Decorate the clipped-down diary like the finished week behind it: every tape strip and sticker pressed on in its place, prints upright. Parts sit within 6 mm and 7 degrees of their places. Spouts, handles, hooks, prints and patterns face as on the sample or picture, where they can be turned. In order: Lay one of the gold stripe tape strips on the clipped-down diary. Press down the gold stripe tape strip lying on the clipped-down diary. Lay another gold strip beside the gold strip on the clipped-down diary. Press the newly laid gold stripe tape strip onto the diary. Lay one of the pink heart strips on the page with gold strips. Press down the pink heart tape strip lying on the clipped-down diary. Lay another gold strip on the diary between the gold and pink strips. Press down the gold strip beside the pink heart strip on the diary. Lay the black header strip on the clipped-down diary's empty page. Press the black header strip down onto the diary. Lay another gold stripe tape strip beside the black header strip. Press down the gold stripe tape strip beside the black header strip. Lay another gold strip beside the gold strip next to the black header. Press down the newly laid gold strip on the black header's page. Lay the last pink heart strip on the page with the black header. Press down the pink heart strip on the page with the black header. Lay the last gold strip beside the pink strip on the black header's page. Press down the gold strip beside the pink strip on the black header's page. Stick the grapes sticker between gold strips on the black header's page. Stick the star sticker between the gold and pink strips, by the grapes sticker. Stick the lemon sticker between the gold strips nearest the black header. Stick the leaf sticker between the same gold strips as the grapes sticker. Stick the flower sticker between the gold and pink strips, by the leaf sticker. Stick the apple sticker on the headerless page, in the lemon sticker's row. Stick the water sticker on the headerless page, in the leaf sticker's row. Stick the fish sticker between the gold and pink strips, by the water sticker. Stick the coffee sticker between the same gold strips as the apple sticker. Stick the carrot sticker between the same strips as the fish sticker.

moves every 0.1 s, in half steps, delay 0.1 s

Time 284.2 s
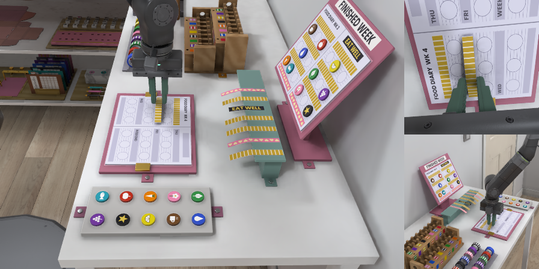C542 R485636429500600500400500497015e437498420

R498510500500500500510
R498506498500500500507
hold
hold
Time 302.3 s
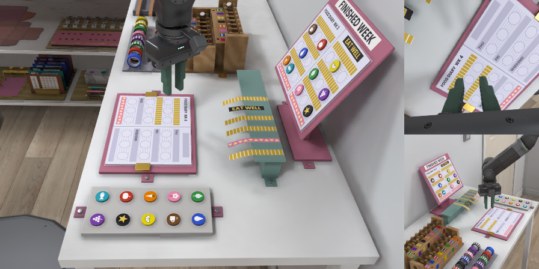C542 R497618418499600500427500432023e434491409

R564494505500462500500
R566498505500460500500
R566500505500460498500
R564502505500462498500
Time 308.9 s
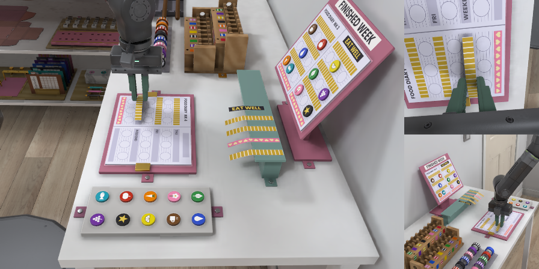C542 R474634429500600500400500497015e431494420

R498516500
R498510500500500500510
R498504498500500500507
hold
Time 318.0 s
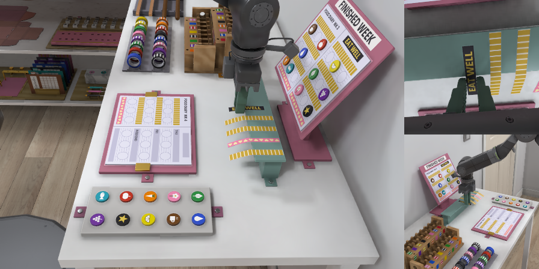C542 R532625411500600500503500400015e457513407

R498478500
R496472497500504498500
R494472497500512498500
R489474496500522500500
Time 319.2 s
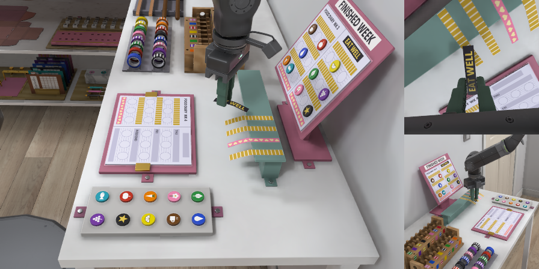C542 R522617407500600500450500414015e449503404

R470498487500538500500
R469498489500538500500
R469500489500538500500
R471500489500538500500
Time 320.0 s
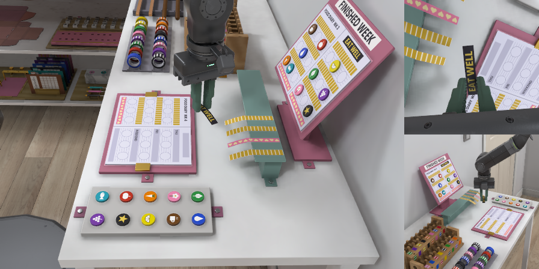C542 R510619402500600500410500456015e443496401

R471548489500538500500
R473546489500538500500
R477538490500538500500
R483526493500530500500
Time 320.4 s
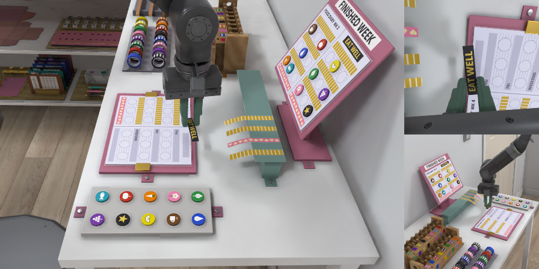C542 R505629400500600500401500483015e445498401

R489514496500522500500
hold
hold
R498500500500500500500
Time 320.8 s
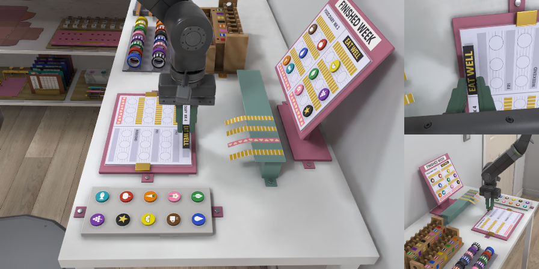C542 R503632399500600500400500497015e446499402

hold
R498502500
R498510500
R500520500
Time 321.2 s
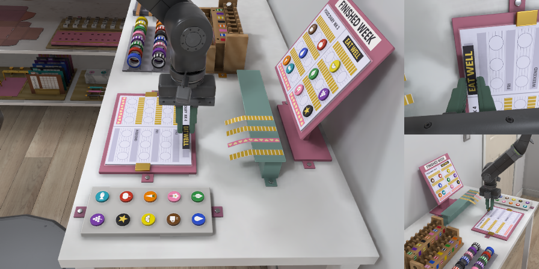C542 R503632399500600500400500497015e446500402

R500524500
R498522500
R498516500
R498510500500500500510
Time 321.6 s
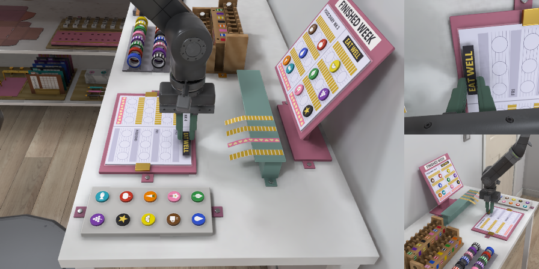C542 R503637399500600500400500497015e449503402

R498504500500500500507
hold
hold
R500498500
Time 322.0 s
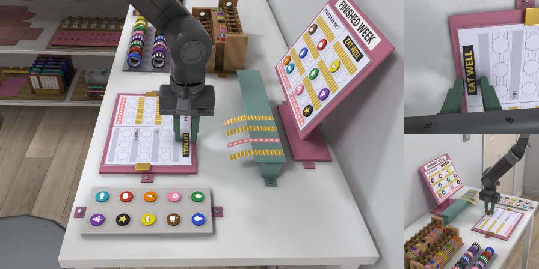C542 R503638399500600500400500497025e450504403

R500490500
R502484500500500498500
R509486506
R514492511501500496500
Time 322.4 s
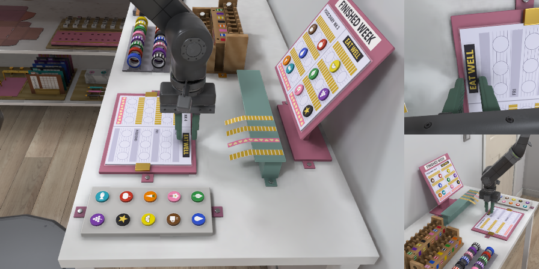C542 R503636400500600500400500497022e449503402

R516500513501500496500
R512506510
R505514505500500498500
R500516500
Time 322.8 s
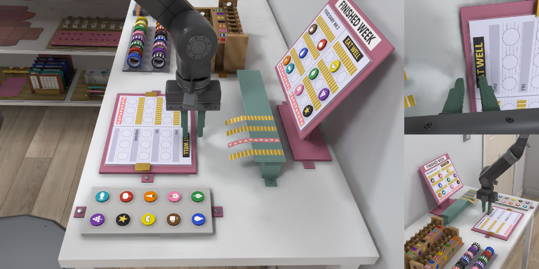C542 R507637402502600500400502497022e450504404

R498514500
R498512500
R498504500
R498496498
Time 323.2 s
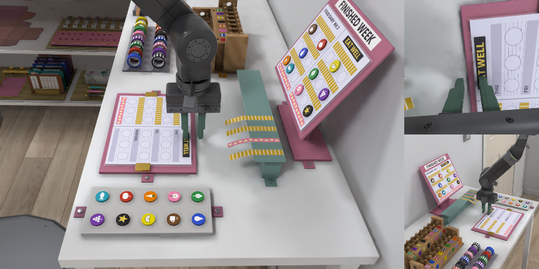C542 R507638402503600500400503497022e451505404

R499490484
R499486471
R499492467
R498502473
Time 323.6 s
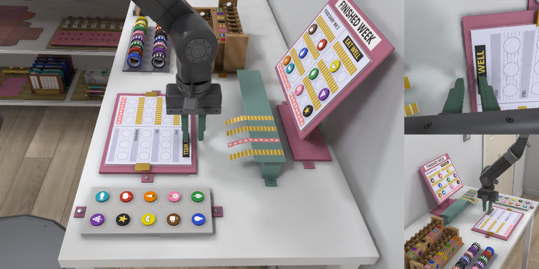C542 R507637398503600500400503497022e450504402

R498510486
R499512494
R498512498
R498512500
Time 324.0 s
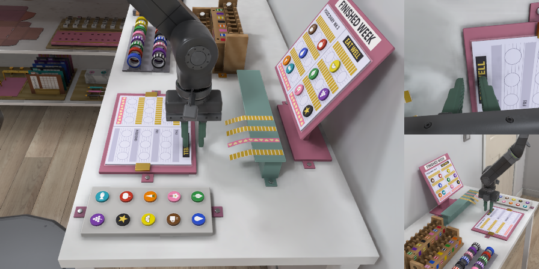C542 R507638395503600500400503497022e452504400

R498504500
R498496498
R499490484
R499486471
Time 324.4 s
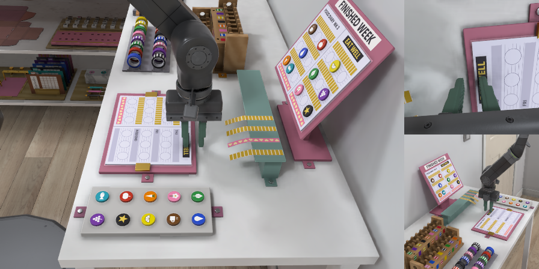C542 R507638395502600500400502497022e452504400

R499492469
R498502473
R499510484
R499512496
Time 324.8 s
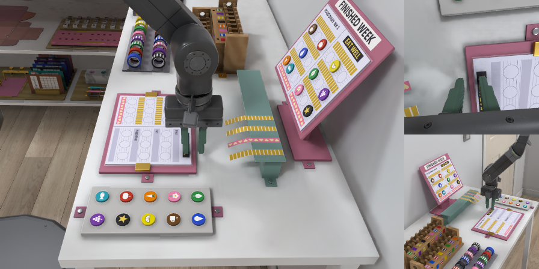C542 R507638389503600500400503497022e451504396

R500510500
R498512502
R498514502499500506500
R498518502500500510500
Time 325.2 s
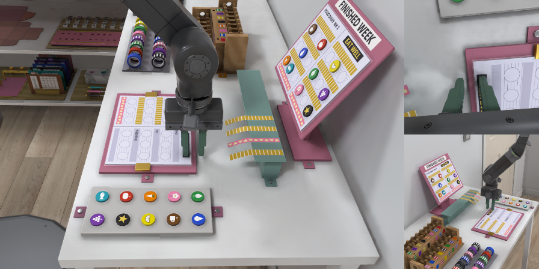C542 R507638388502600500400502497022e452504396

R500518502501500504500
R498518502501500496500
hold
hold
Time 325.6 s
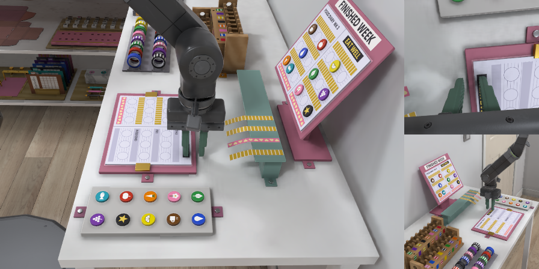C542 R507639388500600500400500497022e453506396

hold
R498500502
R500482502500498500500
R502462502500486498500
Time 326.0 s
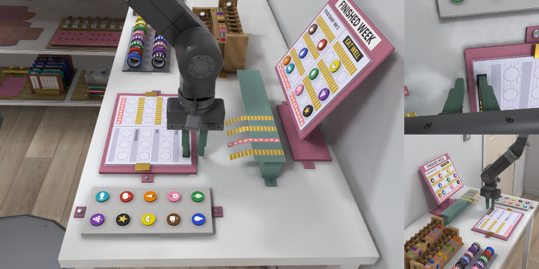C542 R507638388499600500400499497022e453505396

R506448503500474498500
R509448506500466498500
R515456509500462500500
R520460512500462500500
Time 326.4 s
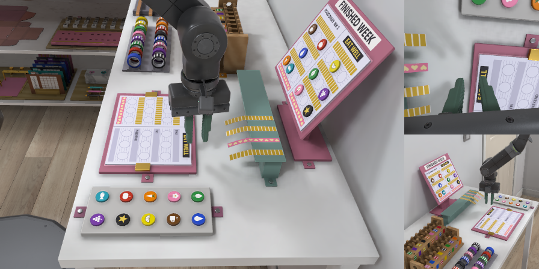C542 R509628389500600500403500476022e448500395

R524464514500462500500
R524468514500462500500
R524472514500462500500
R524478514500460500500
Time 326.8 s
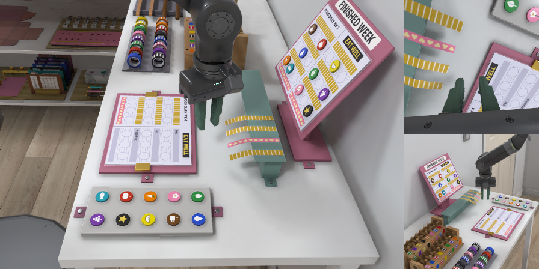C542 R515621392500600500414500449022e447499396

R524482514500460500500
R524486514500462500500
R524490514500462498500
R524494514500462498500
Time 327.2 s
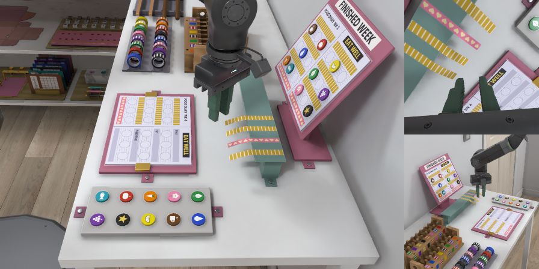C542 R520617396500600500432500426022e448500398

R524496512500462500500
R524500512500462500500
R526502515500460500500
R524502514500460500500
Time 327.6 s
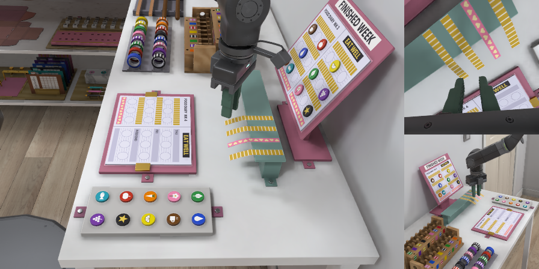C542 R526617398500600500457500410022e451503399

R524502514500462500500
R520504512500462500500
R517504509500462498500
R511502506500466498500
